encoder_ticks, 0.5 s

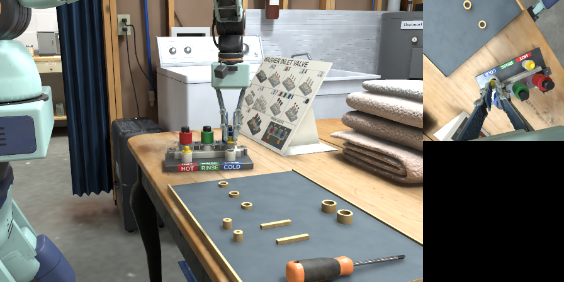R joints 9 65 59 89 118 -62 -3, 525 252 855, 1 0 -100, -93 36 -1, 11. Torso joints 376. Camera 160 -765 1112, 28 93 -25, 96 -29 0
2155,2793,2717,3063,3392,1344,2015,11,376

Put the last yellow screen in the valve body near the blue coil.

2155,2805,2712,3061,3388,1355,2013,8,376
